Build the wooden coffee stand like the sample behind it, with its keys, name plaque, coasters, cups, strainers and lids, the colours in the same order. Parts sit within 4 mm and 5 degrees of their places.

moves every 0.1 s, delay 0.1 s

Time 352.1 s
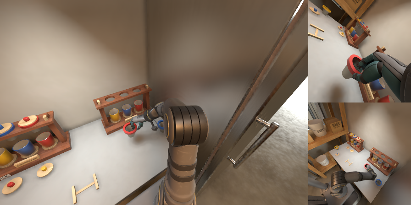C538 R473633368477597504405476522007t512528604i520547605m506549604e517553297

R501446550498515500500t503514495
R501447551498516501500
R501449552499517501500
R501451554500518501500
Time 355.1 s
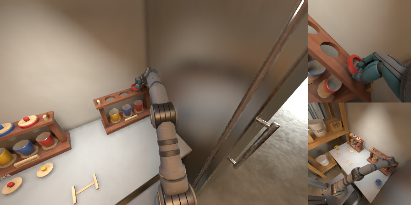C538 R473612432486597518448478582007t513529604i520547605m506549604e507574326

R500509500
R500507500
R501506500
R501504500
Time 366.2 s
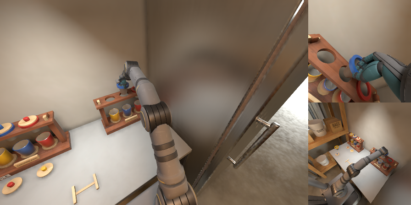C538 R452599418491599513447484583007t513530605i520550605m505548605e501568319

R499515500
R499521500501500498500
R499522499501500498500
R499521499501500498500
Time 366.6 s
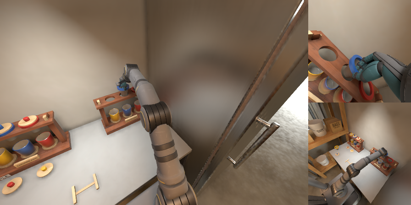C538 R451605418493599513447485583007t513530605i520550605m505548605e500568319

R499519499501500498500
R499517499501500498500t499514495m500490495
R499515499
R499513500
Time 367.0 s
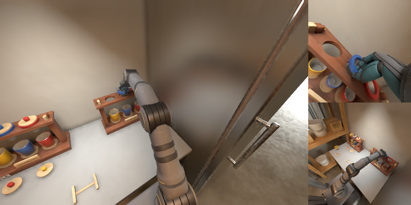C538 R451611417495599514446485583006t513530605i520550605m506548605e500567318

R500511500500500499500
R500510500
R501508500
R501506500
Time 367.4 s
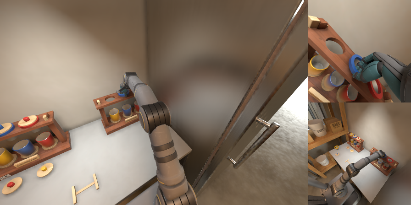C538 R451614417496599514446486583006t513530605i520550605m507548605e500568318

hold
R500502500
hold
hold
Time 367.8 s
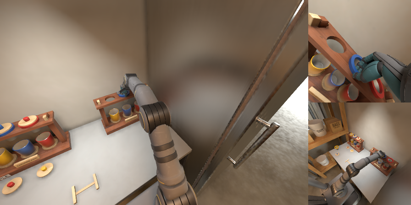C538 R451615417496599514446486583006t513530605i519550605m507548605e500568318

hold
Rt501511497i500496499m498492496
Rt500504499i500499500m499497499
Rt500499500i500501500m500501500
Rt500499500i500501500m501501500
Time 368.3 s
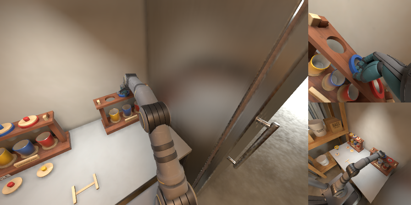C538 R451615417496599514446486583007t512530605i520550605m506549606e500568318

Rt500498500i500502500m501502500
Rt500497500i500502500
Rt500493500i500506500m500507499
Rt500487500i500510500m499510499
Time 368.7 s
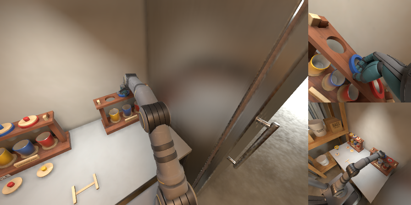C538 R451615417496599514446486583011t512529604i520553605m507551606e500568318

Rt500485500i500508500
Rt500486500i500504500m499505500
Rt500497500
Rt500502500i500499500m499500500
